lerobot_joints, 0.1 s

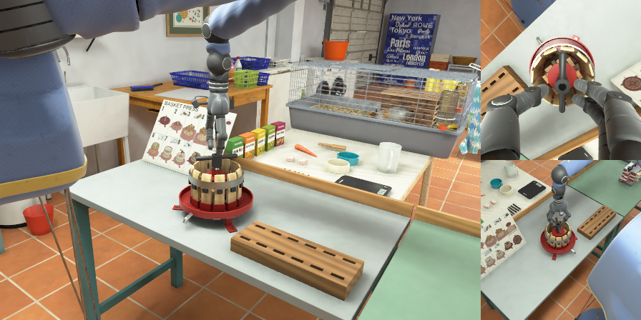R joints 105 14 -112 113 -68 6 119, 625 54 1038, -1 -1 -100, 38 93 -1, 45, tips 0 -34 176, 15 33 178, -15 33 178. Torso joints 823. Base. Camera -22 -906 1415, 58 74 -34, 80 -60 4
{"j1.pos": 104.8, "j2.pos": 14.4, "j3.pos": -112.2, "j4.pos": 113.4, "j5.pos": -67.9, "j6.pos": 6.4, "j7.pos": 119.5, "grip.pos": 29, "thumb_x.pos": 0.0, "thumb_y.pos": -34.0, "thumb_z.pos": 176.3, "index_x.pos": 15.2, "index_y.pos": 33.2, "index_z.pos": 178.4, "middle_x.pos": -15.2, "middle_y.pos": 33.1, "middle_z.pos": 177.6, "t1.pos": 823.2, "forward.pos": 0.0, "left.pos": 0.0, "turn_left.pos": 0.0}

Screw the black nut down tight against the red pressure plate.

{"j1.pos": 104.9, "j2.pos": 13.7, "j3.pos": -112.3, "j4.pos": 112.9, "j5.pos": -67.7, "j6.pos": 6.6, "j7.pos": 119.7, "grip.pos": 29, "thumb_x.pos": 0.0, "thumb_y.pos": -32.0, "thumb_z.pos": 176.2, "index_x.pos": 15.2, "index_y.pos": 30.2, "index_z.pos": 177.9, "middle_x.pos": -15.2, "middle_y.pos": 31.0, "middle_z.pos": 177.6, "t1.pos": 823.6, "forward.pos": 0.0, "left.pos": 0.0, "turn_left.pos": 0.0}
